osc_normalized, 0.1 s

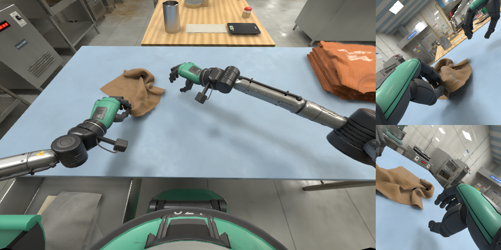R 573 43 869, 33 44 -84, 50 67 54, 38, tips 15 20 124, 21 73 126, 4 74 126, -13 74 122, -28 76 109. L 447 227 855, 58 -7 -81, -81 9 -58, 0, tips 16 -43 122, 20 -58 125, 4 -56 124, -13 -53 122, -27 -55 109. Base. Head 0 48. Camera 154 0 1228, 52 0 -85, 0 -100 0

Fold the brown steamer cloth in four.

[0.028, 0.068, -0.005, -0.020, 0.031, -0.001, 0.22, 0.000, 0.000, 0.000, 0.000, 0.000, 0.000, 0.000, 0.000, 0.000, 0.000, 0.000, 0.000, 0.000, 0.000, 0.000, 0.000, 0.000, 0.000, 0.000, 0.000, 0.000, 1.00, 0.000, 0.000, 0.000, 0.000, 0.000, 0.000, 0.000, 0.000, 0.000, 0.000, 0.000, 0.000, 0.000, 0.000, 0.000, 0.000, 0.000, 0.000, 0.000, 0.000]
